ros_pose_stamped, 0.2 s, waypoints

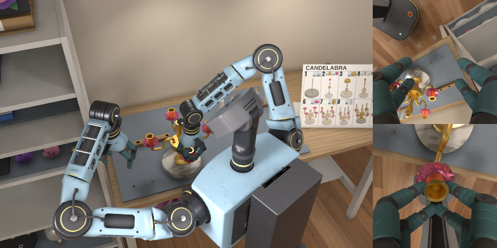R 339 -53 214, 2 -1 -100, -17 -99 1, 23, tips 19 -18 130, 19 21 130, -19 6 126, -19 -4 126. L 383 221 359, 6 -9 -99, 81 58 0, 65, tips 18 40 131, 19 -41 131, -19 -40 131, -19 40 131. Base. Camera -411 583 1285, 57 -46 -68, -65 -76 -3
right_pose: {position: {x: 0.3387, y: -0.0526, z: 0.2142}, orientation: {x: 0.996, y: -0.085, z: 0.010, w: 0.006}}
right_gripper: {position: 0.0226}
right_thumb: {thumb_x: 0.0187, thumb_y: -0.0179, thumb_z: 0.1300}
right_index: {index_x: 0.0186, index_y: 0.0210, index_z: 0.1305}
right_middle: {middle_x: -0.0186, middle_y: 0.0055, middle_z: 0.1265}
right_ring: {ring_x: -0.0186, ring_y: -0.0045, ring_z: 0.1262}
left_pose: {position: {x: 0.3831, y: 0.2212, z: 0.3591}, orientation: {x: 0.456, y: 0.888, z: -0.026, w: 0.046}}
left_gripper: {position: 0.0648}
left_thumb: {thumb_x: 0.0184, thumb_y: 0.0405, thumb_z: 0.1308}
left_index: {index_x: 0.0186, index_y: -0.0406, index_z: 0.1311}
left_middle: {middle_x: -0.0186, middle_y: -0.0405, middle_z: 0.1312}
left_ring: {ring_x: -0.0186, ring_y: 0.0402, ring_z: 0.1311}
base: {forward: 0.0000, left: 0.0000, turn_left: 0.000}

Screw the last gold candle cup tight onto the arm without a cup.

right_pose: {position: {x: 0.3384, y: -0.0545, z: 0.2153}, orientation: {x: 0.999, y: -0.034, z: 0.010, w: 0.006}}
right_gripper: {position: 0.0331}
right_thumb: {thumb_x: 0.0188, thumb_y: -0.0242, thumb_z: 0.1301}
right_index: {index_x: 0.0186, index_y: 0.0272, index_z: 0.1306}
right_middle: {middle_x: -0.0186, middle_y: 0.0149, middle_z: 0.1279}
right_ring: {ring_x: -0.0186, ring_y: -0.0139, ring_z: 0.1277}
left_pose: {position: {x: 0.3828, y: 0.2217, z: 0.3591}, orientation: {x: 0.462, y: 0.886, z: -0.026, w: 0.044}}
left_gripper: {position: 0.0655}
left_thumb: {thumb_x: 0.0188, thumb_y: 0.0409, thumb_z: 0.1307}
left_index: {index_x: 0.0186, index_y: -0.0414, index_z: 0.1311}
left_middle: {middle_x: -0.0186, middle_y: -0.0402, middle_z: 0.1312}
left_ring: {ring_x: -0.0186, ring_y: 0.0399, ring_z: 0.1311}
base: {forward: -0.0004, left: 0.0007, turn_left: 0.000}
